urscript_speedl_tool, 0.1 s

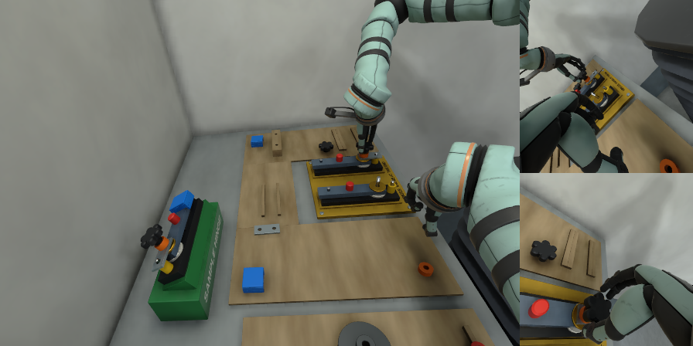R 235 417 636, 0 100 0, 54 0 84, 48, tips 13 8 105, 20 69 106, 6 68 105. L 244 402 350, 1 100 0, -2 0 -100, 30, tips 13 -10 91, 13 -69 91, 5 -36 62. Base. Camera 501, -7 60 79, 99 11 0

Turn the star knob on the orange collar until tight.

speedl(in_tool([0.005, 0.001, 0.004, 0.00, -0.01, -0.04]), a=5) # right
rq_move(127) # right
set_thumb([0.001, 0.019, 0.000]) # right
set_index([0.000, -0.022, 0.000]) # right
set_middle([0.000, -0.015, 0.000]) # right
speedl(in_tool([0.000, 0.000, 0.000, 0.00, 0.00, 0.00]), a=5) # left
rq_move(160) # left
set_thumb([0.000, 0.000, 0.000]) # left
set_index([0.000, 0.000, 0.000]) # left
set_middle([0.000, 0.000, 0.000]) # left
set_base([0.000, 0.000, 0.00])
